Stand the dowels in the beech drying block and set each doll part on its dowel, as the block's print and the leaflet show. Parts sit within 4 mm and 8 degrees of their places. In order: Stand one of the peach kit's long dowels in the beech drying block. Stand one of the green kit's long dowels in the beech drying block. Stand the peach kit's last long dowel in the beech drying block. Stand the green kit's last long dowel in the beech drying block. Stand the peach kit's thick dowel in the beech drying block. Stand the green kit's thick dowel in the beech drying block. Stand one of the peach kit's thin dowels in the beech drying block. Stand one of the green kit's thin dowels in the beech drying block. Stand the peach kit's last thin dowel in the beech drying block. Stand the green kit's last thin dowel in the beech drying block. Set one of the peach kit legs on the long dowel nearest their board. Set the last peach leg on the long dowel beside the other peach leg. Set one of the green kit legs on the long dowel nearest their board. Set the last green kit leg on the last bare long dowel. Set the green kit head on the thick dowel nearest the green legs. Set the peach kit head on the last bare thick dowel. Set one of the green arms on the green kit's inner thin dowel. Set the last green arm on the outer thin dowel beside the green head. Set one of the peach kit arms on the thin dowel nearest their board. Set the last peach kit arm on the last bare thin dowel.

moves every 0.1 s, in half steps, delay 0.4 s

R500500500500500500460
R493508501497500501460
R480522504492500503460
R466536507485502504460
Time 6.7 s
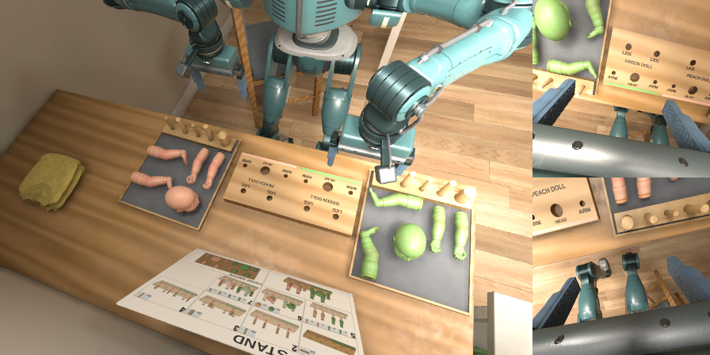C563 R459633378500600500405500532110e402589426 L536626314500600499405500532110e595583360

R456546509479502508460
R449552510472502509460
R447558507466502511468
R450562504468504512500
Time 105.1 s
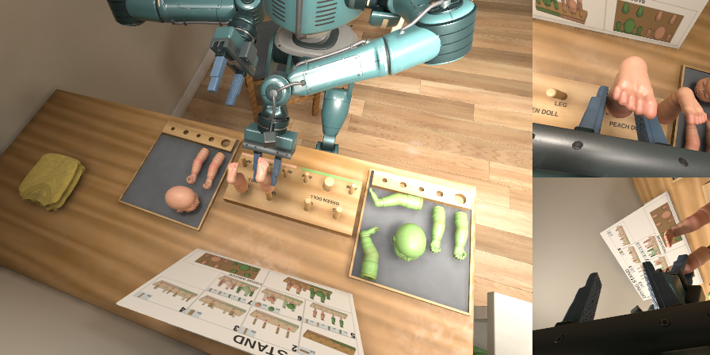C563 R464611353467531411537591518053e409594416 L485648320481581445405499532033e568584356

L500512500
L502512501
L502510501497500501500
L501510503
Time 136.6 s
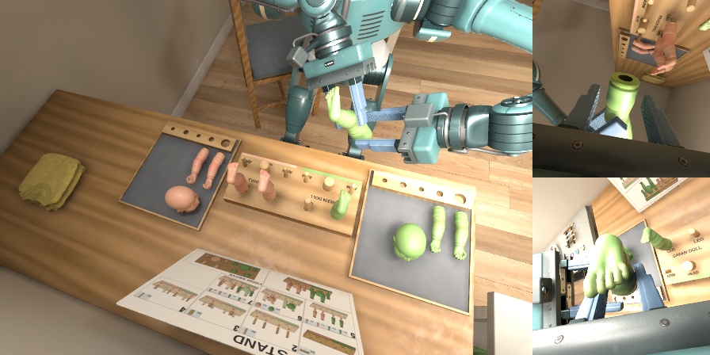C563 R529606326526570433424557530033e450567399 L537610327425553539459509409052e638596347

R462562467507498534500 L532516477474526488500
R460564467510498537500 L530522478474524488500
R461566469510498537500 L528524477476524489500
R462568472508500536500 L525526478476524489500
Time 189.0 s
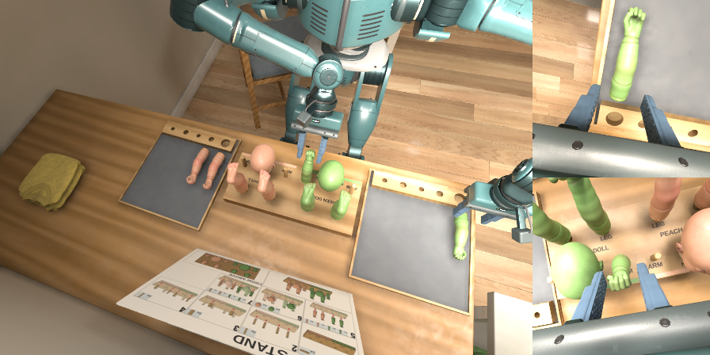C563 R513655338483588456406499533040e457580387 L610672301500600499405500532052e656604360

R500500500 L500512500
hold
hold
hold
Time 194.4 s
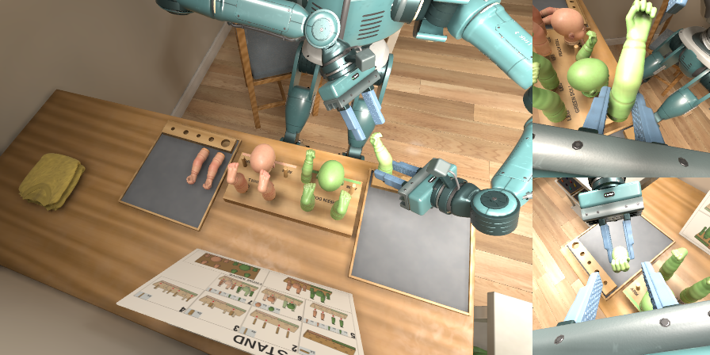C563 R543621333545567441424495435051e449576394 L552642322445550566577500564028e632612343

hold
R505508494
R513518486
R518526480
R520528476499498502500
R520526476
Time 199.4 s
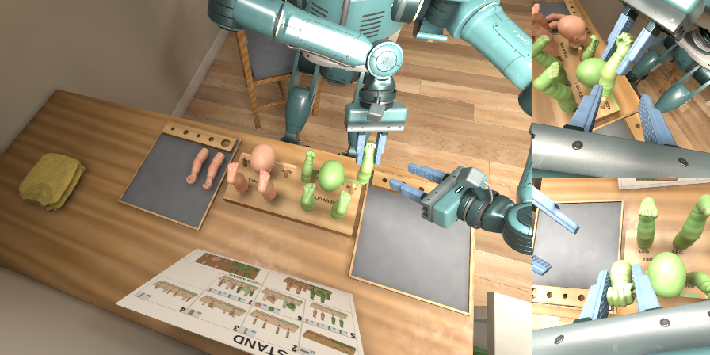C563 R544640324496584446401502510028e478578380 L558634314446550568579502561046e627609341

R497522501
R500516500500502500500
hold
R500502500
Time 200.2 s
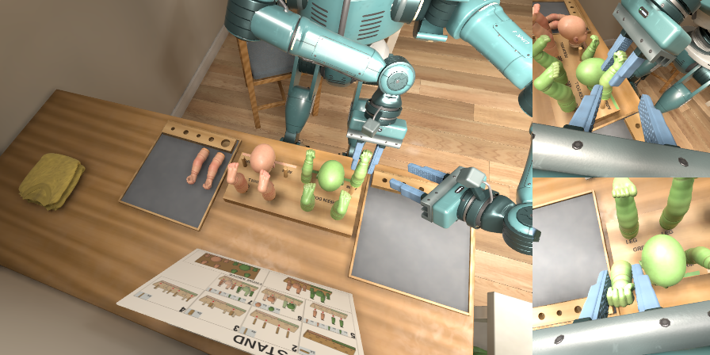C563 R542648325484588455406500533028e484582378 L558634314446550568579502561046e627609341

R501510498
R500512500
R500512500
R500512500
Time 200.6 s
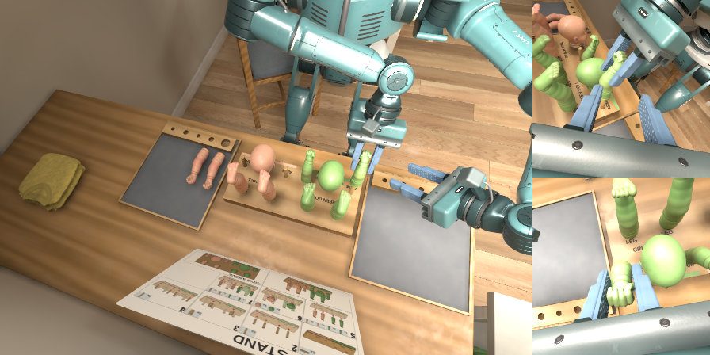C563 R542648325484588455405499533028e484582378 L558634314446550568579502561046e627609341

R500512500
R500512500
R500510500502500501500
R499510497503500499500
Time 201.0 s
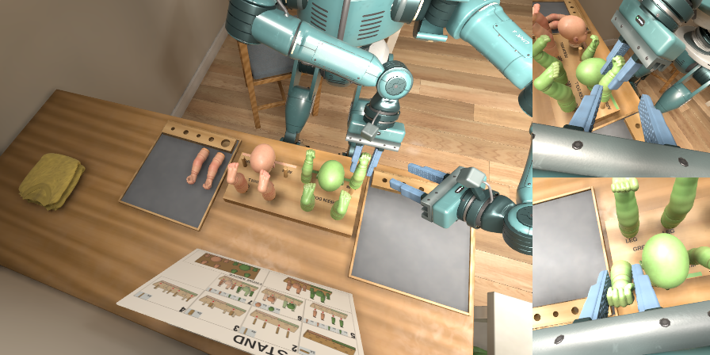C563 R542651324484588456405499532028e485583377 L558634314446550568579502561046e627609341

R499510497503500499500
R499512497503500499500
R499512497
R499512497503500499500
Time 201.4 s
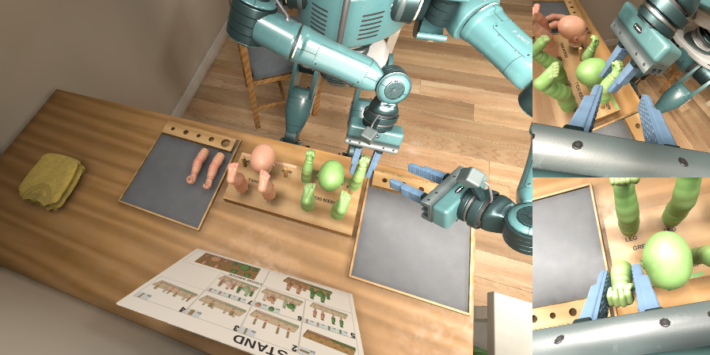C563 R542653324484589457405499532028e485585377 L558634314446550568579502561046e627609341

R499510497
R500510500
R500510500
R500512500
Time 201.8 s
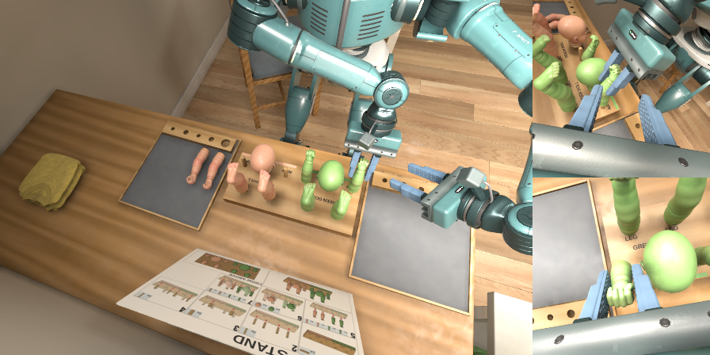C563 R542656324485590458405499532028e485586376 L558634314446550568579502561046e627609341

R500510500
R501510503497500501500
R502510505
R502508505497500501500
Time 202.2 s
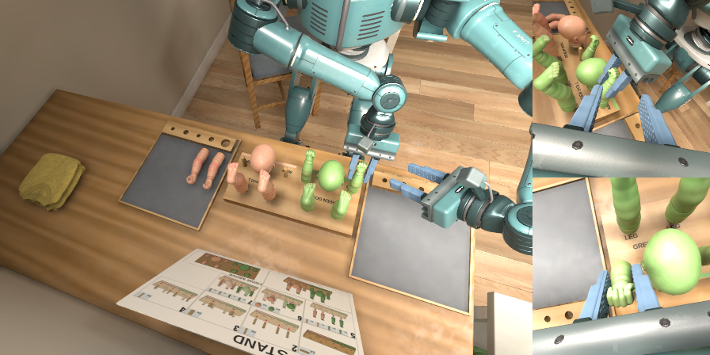C563 R542658323485590459405499532028e485588376 L558634314446550568579502561046e627609341

R501506503497498501500
hold
hold
hold
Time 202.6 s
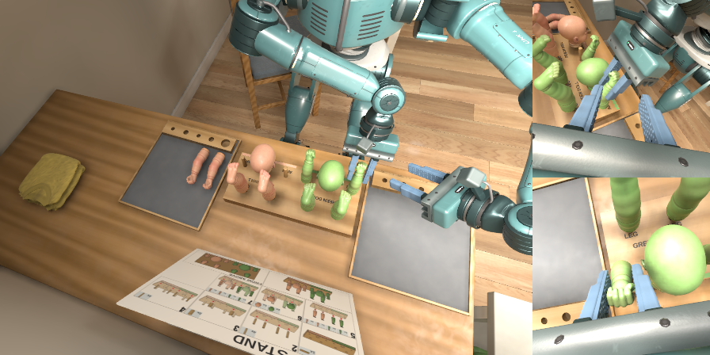C563 R542660324484589458405499532028e485589376 L558634314446550568579502561046e627609341

R500498500500502500512
hold
R500500500500500500500
hold
hold
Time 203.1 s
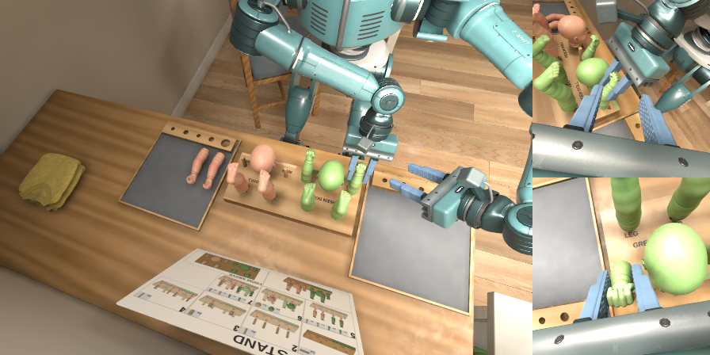C563 R542661324485589457405499531028e485589376 L558634314446550568579502561046e627609341

hold
R503484508500500500505
R505466518
R508446526
R506436531
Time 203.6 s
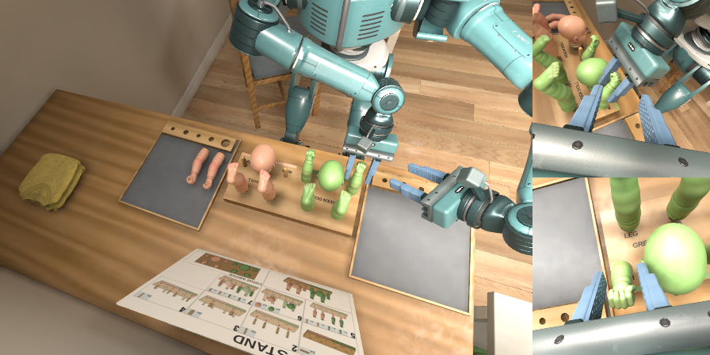C563 R542661324484589457405499532040e486589376 L558634314446550568579502561046e627609341

R478432538504502502500
R444442541510504502500
R417456537514504504500
R403474535514504504500
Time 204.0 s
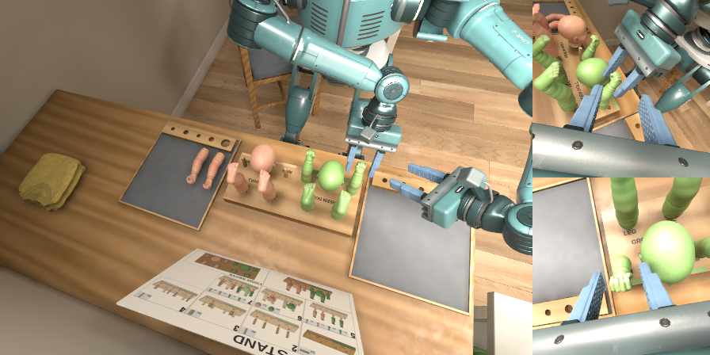C563 R543654328484589456405499532045e485585377 L558634314446550568579502561046e627609341

R397486533514504502500
R395494529515504500500e412494539
R394500527515504500500
R395504527513504499500 L500500500
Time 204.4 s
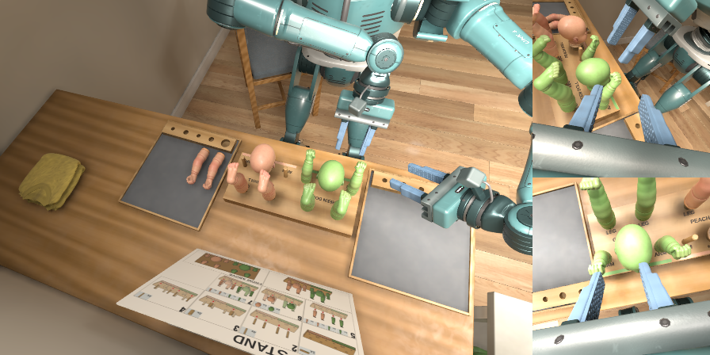C563 R536642335483590460406497533045e474577382 L558634314446550568579502561046e627609341

R395508527513504499500
R394512525514502498500
R395514523512502497500
R398516522512502497500e435520561
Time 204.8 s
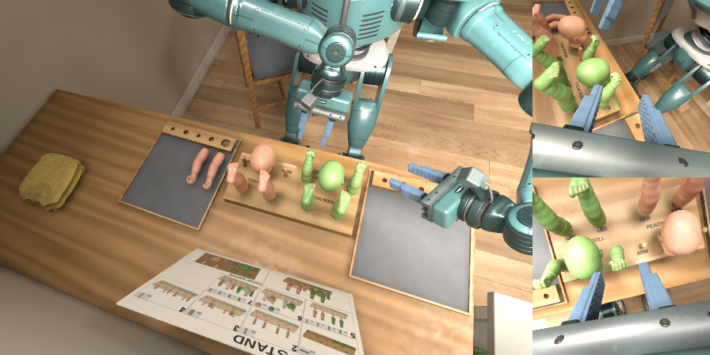C563 R511639342481594471407492535045e455575390 L558634314446550568579502561046e627609341

R400518523513502495500e441520563
R400520523511502494500e444526565
R400526523510500493500e451532564
R399530520510500493500e457534562
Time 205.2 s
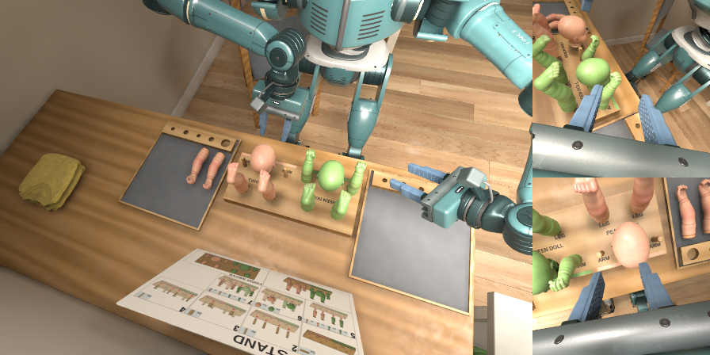C563 R488642348483597481407491536045e437580402 L558634314446550568579502561046e627609341

R401532519510502492500e466530555
R403536520510502492500
R408544520509500491500
R413550518506500492500
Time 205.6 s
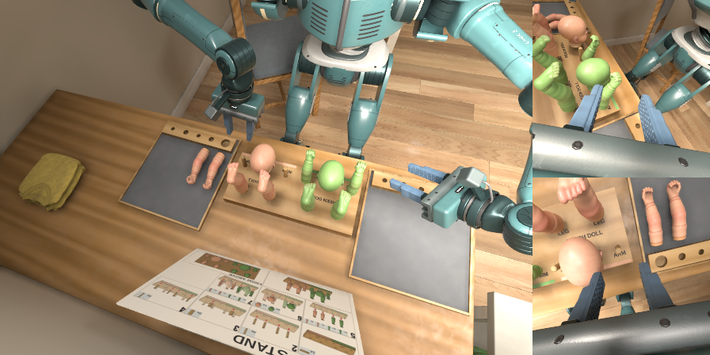C563 R466647353488599489407492535045e425586416 L558634314446550568579502561046e627609341

R428552514505500494500
R449548510505500494500
R473540506502500496500
R488532503
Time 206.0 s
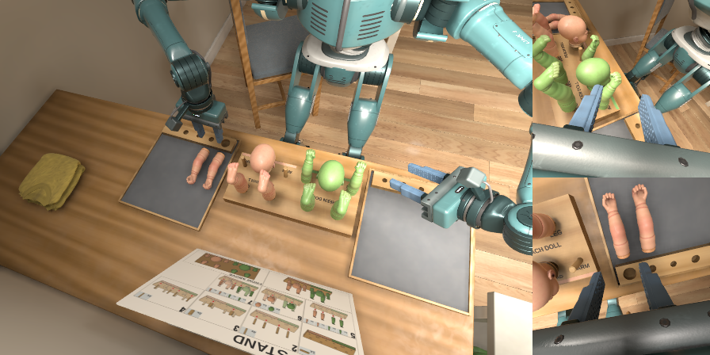C563 R448653357494600496407496536045e418593428 L558634314446550568579502561046e627609341

R497518501
R500506500500500500500
hold
hold
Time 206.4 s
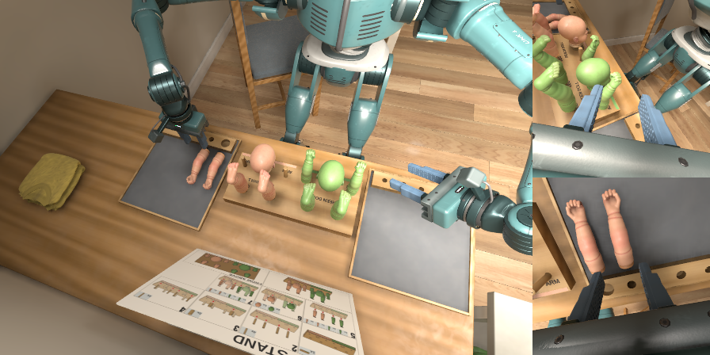C563 R434664360500600500406500535045e416598432 L558634314446550568579502561046e627609341

R500514500
R499532502
R499548502
R499554502e501510494
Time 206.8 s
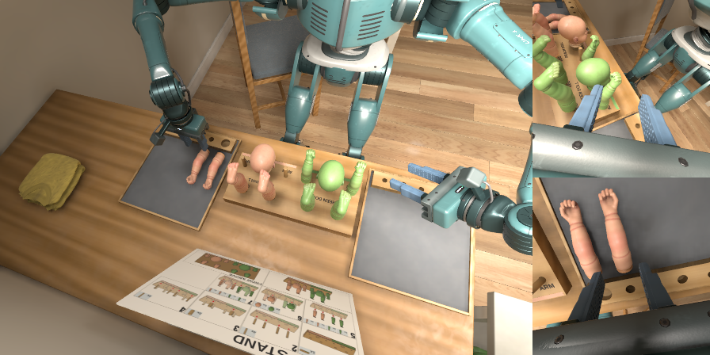C563 R433667360500600500406500535045e416599432 L558634314446550568579502561046e627609341

R500552500
R500544500
R500534500
R500522500
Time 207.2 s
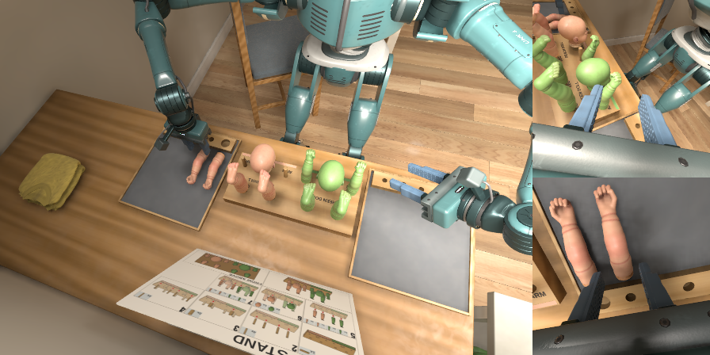C563 R433675361500600500406500535045e416601431 L558634314446550568579502561046e627609341

R500510500
R500504500
hold
hold
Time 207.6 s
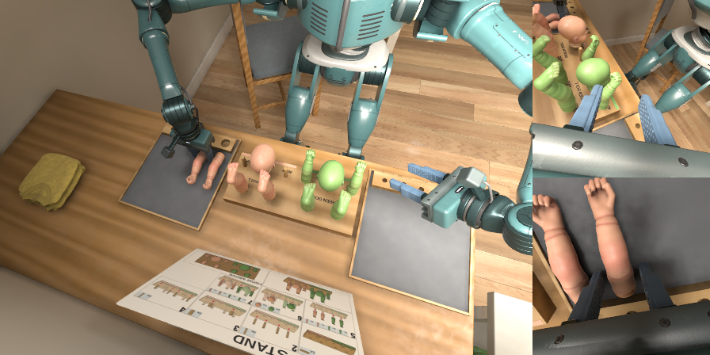C563 R433683361500600500406500535045e417604429 L558634314446550568579502561046e627609341

R500500500500500500460
R500500500500500500460
R500500500500500500460
R500500500500500500465
hold
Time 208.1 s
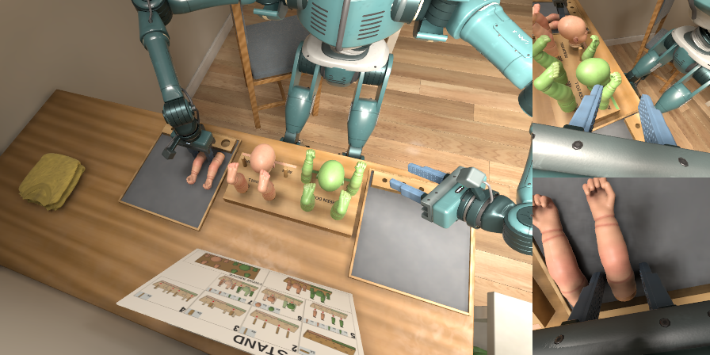C563 R433685361500600500406500535045e417604429 L558634314446550568579502561046e627609341

hold
hold
hold
R500480500 L507488514499492502504
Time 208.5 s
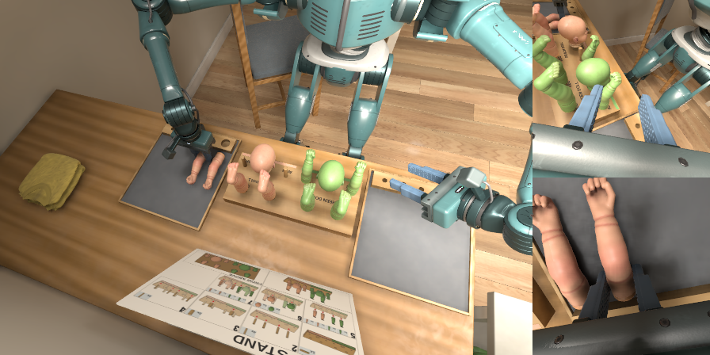C563 R433685361500600500406500535028e417604429 L558634314446550568579502561046e627609341

R501460503 L515476529497484503500
R510444516496496498500 L525466538495476502500e589486545
R523438528494488499500e496488523 L524464539494470504500e593484555
R543432537487480499500e490486561 L524462544494466504500e596488565
R560432542482474496500e492490567 L527462543494464504500e588492573
R571438537481470494500 L526464540496468505500e574494573
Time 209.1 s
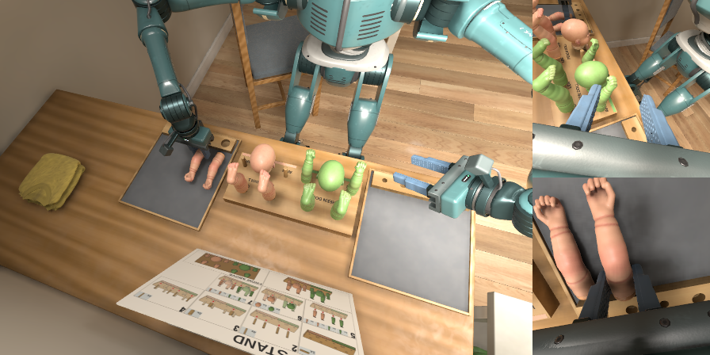C563 R433679361500600499406500535028e416603430 L561631318440551562574504567050e634609344

R577446524481468494500 L523466537496472505500
R579456514480468495500 L521472531497478503500
R580460508480468495500 L519476526497484503500
R582464502480466495500 L510486516
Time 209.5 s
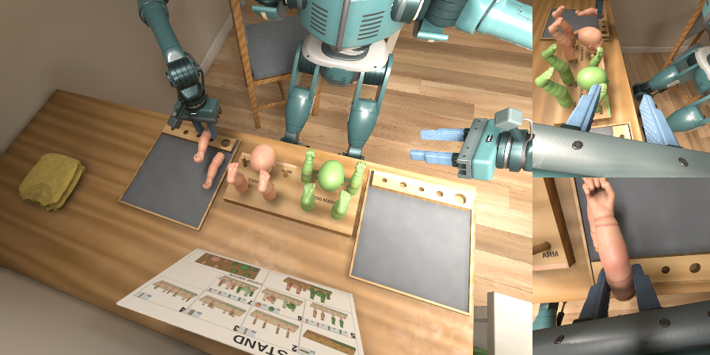C563 R444665369502599488402505519028e414600442 L566622327425551543554509584050e654606358

R585466497480466495500
R584470494480468495500
R587470491480468495500e506480468
R589472488480468495500e508476458
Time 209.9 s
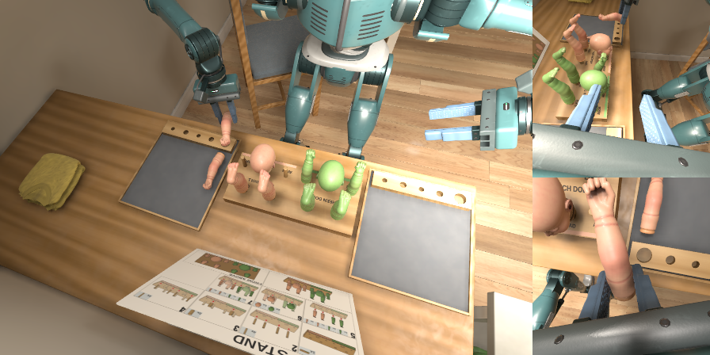C563 R459656372509597477400508497028e414599448 L570617333419550530541513590050e664605371

R591474484478468495500e511480452
R592476480479468493500
R593476478479468493500
R596478473480468495500
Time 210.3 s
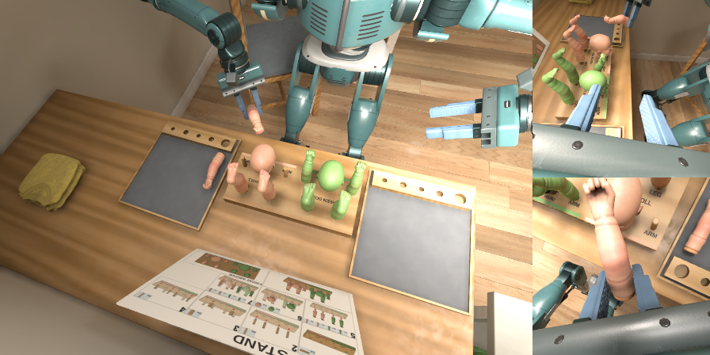C563 R480648370519591465405508468028e415597443 L570617334419550530541513590050e665605372

R597480469480468495500e531482422
R599480466478468495500e538484421
R599480461478468495500e543492420
R604482455480468495500e554492415
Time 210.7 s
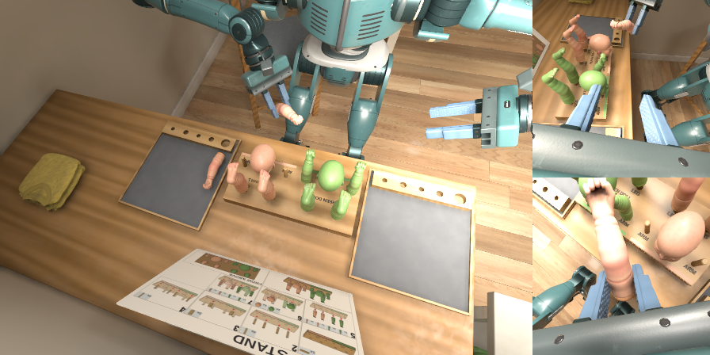C563 R500643366532584457416505446028e418593430 L570617334419550530541513590050e665605372

R602484449480470495500
R601484447480472495500
R596486442483476494500
R585490444486480496500
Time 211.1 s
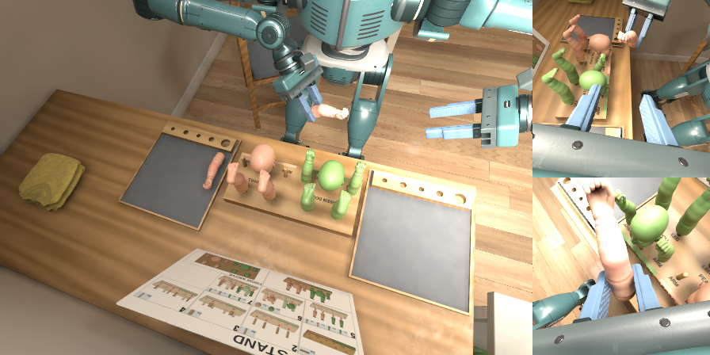C563 R519639359544577454430498429028e426589412 L570617334419550530541513590050e665605372

R570492448488484497500
R553494456492488499500e546500466
R537496466494494499500
R518498480496498498500
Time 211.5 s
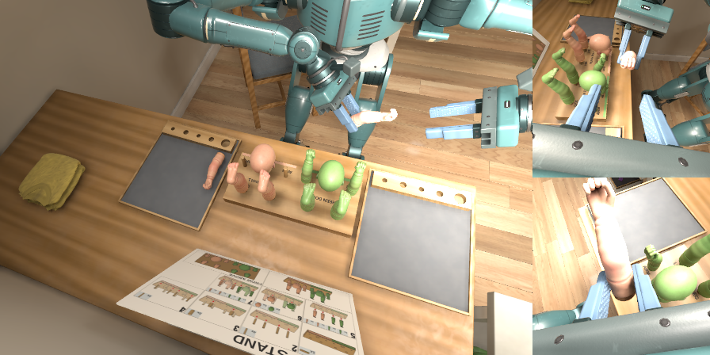C563 R541636348556570455446490416028e440590395 L570617334419550530541513590050e665605372

R505498494
R498498499500500500500
R498500499
L500500500
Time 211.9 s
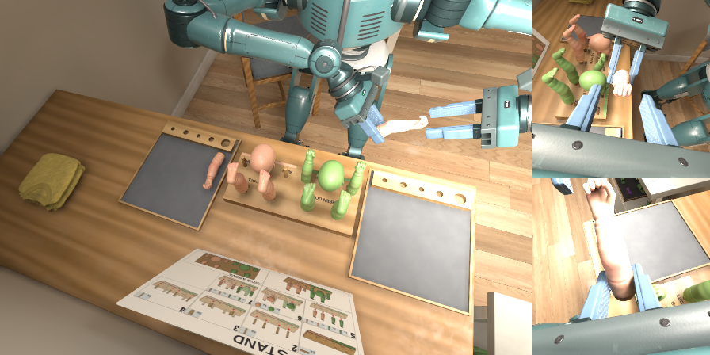C563 R554635338561566457455484412028e450590387 L570617334419550530541513590050e665606372

hold
hold
L489506504
L479514508499502502500
L471520511
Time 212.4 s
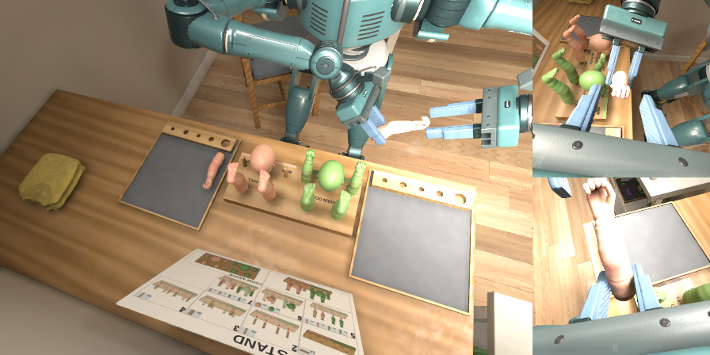C563 R554635338561566457455485412028e451590387 L570617334419550530541513590050e665605372

L466522511
L468520512
L473516512
L479512508
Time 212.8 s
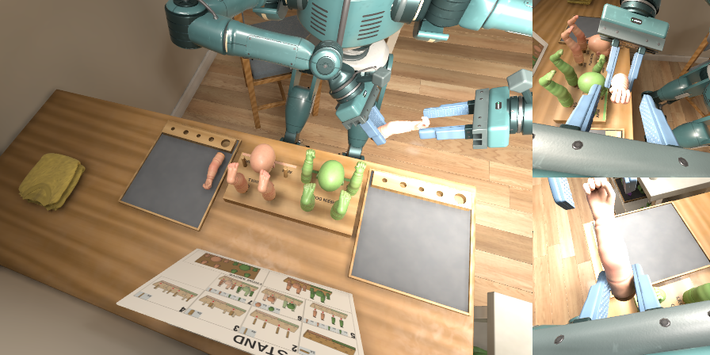C563 R554635338561566457455485412028e451590387 L567619335419550530542513590050e664606371

L485510504
L492506503
hold
hold
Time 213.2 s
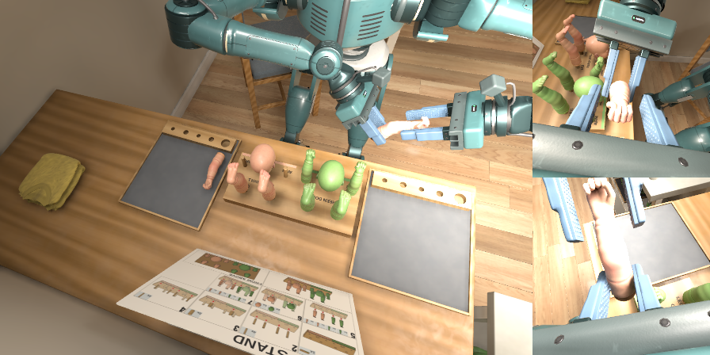C563 R554635338561566457455485412028e451590387 L561623337419550530542513590050e663606369

hold
L500498500500500500460
L500498500500500500460
L500500500500500500460
L500500500500500500465
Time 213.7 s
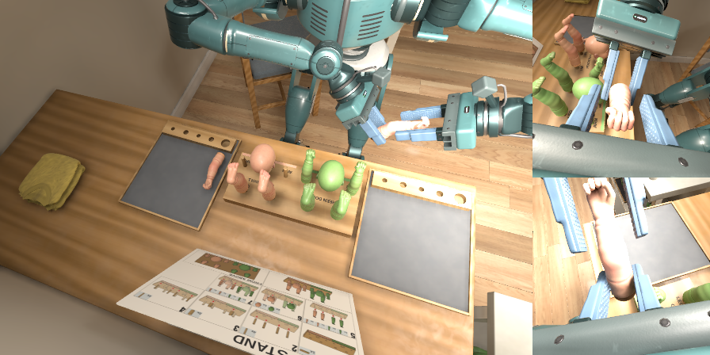C563 R554635338561566457455485412028e451590387 L559624338419550530542513590050e662607368

hold
hold
hold
hold
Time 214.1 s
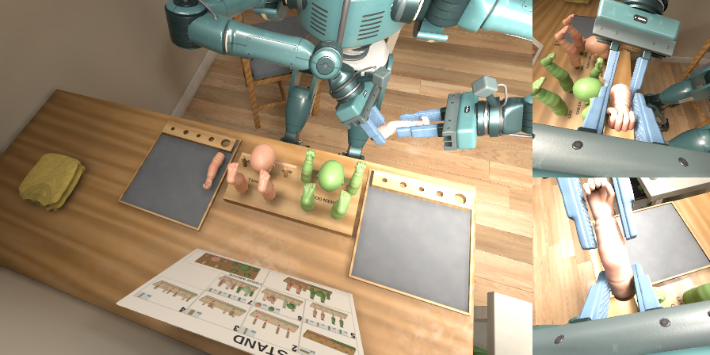C563 R554635338561566457455484412028e451590387 L559623338419550530541513590028e662607368

R500500500500500500518
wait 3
R500500500
hold
R493492506
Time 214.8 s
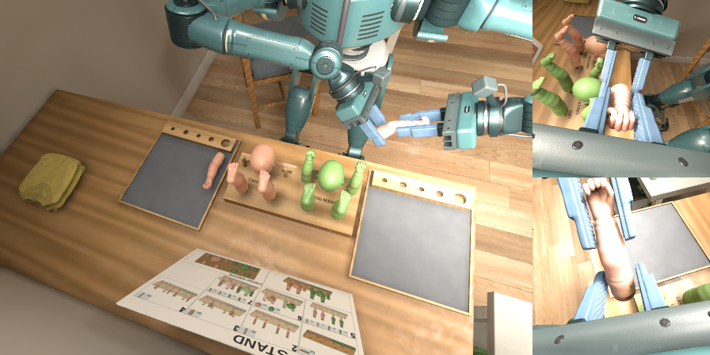C563 R554635338561566457455484412041e451590387 L559623338419550530542513590027e662607368

R478478514
R464462526500502500500 L500500500
R453454531503504499500
R453460527508512497500
R457472518515522496500
